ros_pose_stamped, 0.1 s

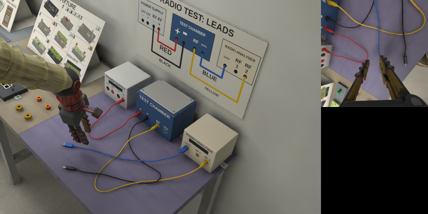R 522 216 73, 23 10 -97, -84 -48 -25, 34. Camera 100 -492 918, 56 50 -66, 72 -69 9
pose: {position: {x: 0.5216, y: 0.2164, z: 0.0729}, orientation: {x: -0.856, y: 0.501, z: -0.074, w: 0.104}}
gripper: {position: 0.0336}

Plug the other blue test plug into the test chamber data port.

pose: {position: {x: 0.5047, y: 0.2334, z: 0.0691}, orientation: {x: -0.893, y: 0.441, z: -0.049, w: 0.067}}
